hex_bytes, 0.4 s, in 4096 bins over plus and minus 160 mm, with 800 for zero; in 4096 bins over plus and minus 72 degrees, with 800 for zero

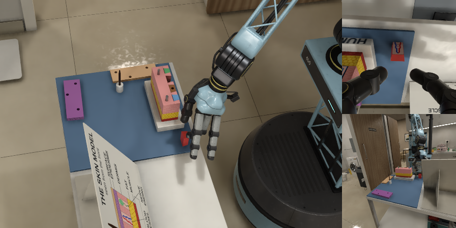R 150 1314 967, -37 92 -13, 26 -4 -97, 36, tips 0 -31 176, 30 124 158, 0 28 178, -30 125 157. Camera 2237, 6 79 61, 100 -7 0

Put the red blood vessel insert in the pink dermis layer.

8327F1888800800800C34800800800800800800800800800800800800
